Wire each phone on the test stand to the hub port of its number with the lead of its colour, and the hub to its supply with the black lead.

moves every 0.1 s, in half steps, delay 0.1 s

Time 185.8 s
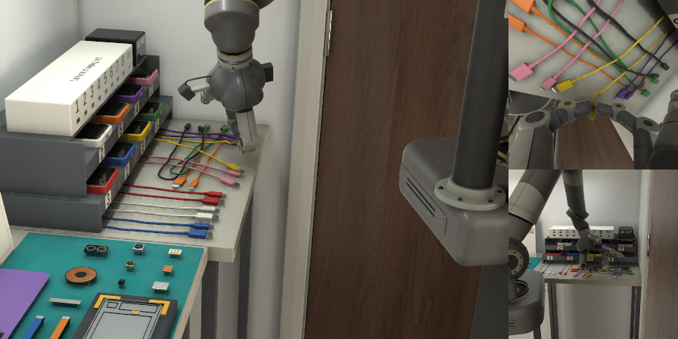C523 R501631591497594535462466586004t500485658i530626656m500512660r470626656e577498559

R489486497502454541500e571470486
R486488497501446532500
R480488498503440527500e539488499
R483490499504446518500e526496507
R489494497505456508500e517502515
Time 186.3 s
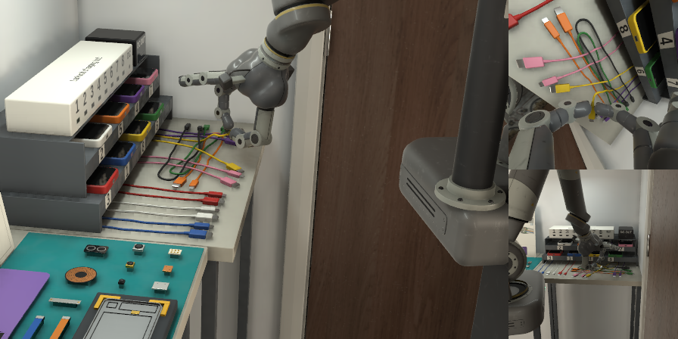C523 R496628590454585525438449559004t500485659i530626656m500512660r470626656e590493558

R487494499507464503500e515506524
R487496501507468500500e523514540
R488498500509468499500e532522558
R488496500510466501500e540528567
R486496500510462501500e544538578
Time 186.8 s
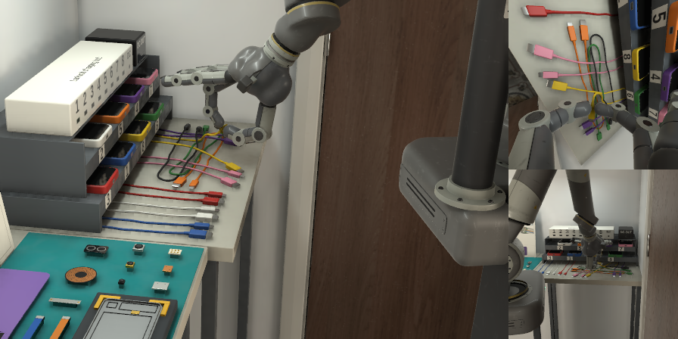C523 R492627589446583514422445531004t500485659i530626656m500512660r470626656e597498570

R486498500512458497500
R484498501514456496500
R482496497514454496500
R480496498517450497500
R480500498520444494500
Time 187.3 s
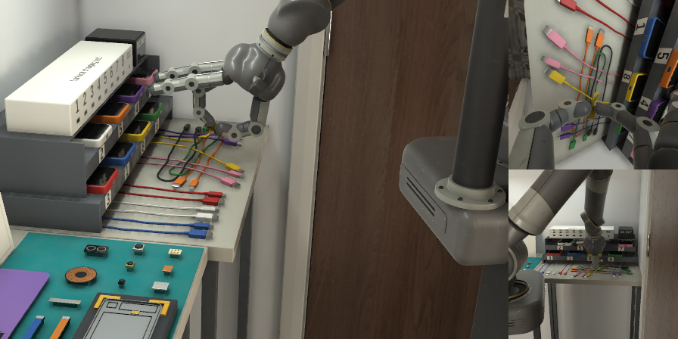C523 R488626589446584502416446490004t500485659i530626656m500512660r470626656e608513592

R477500498525440494500
R475500494524440492500
R477500493523440488500
R478502495523442483500
R478502495525440480500e440524509
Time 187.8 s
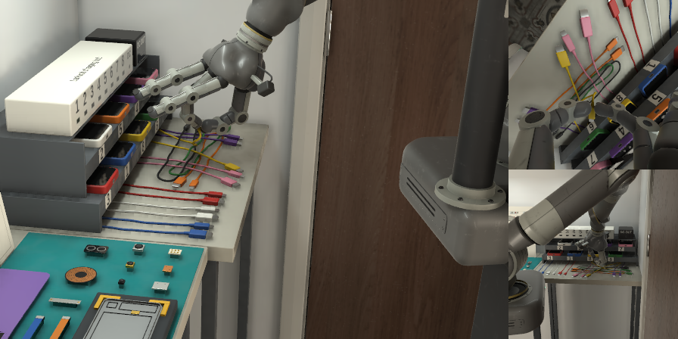C523 R482626588455589492434461435004t500485659i530626656m500512660r470626656e602526602

R479504492529436470500e418510493
R479506492532438468500e404496475
R476506492530446472500
R475506497526454477500
R472506501519464481500
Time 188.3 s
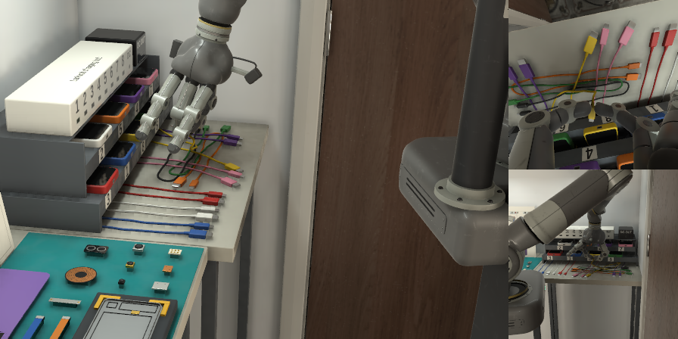C523 R477628586482598499476494403004t500485659i530626656m500512660r470626656e580527597

R477506500511476488500
hold
R499500503502498499500
R501498502
hold
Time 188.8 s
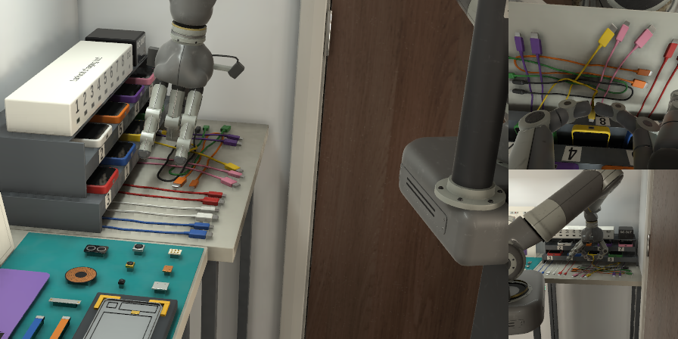C523 R473629586489599504491503400004t500485659i530626656m500512660r470626656e574528594

hold
hold
hold
R498500504500494496500
R496500505499488491500
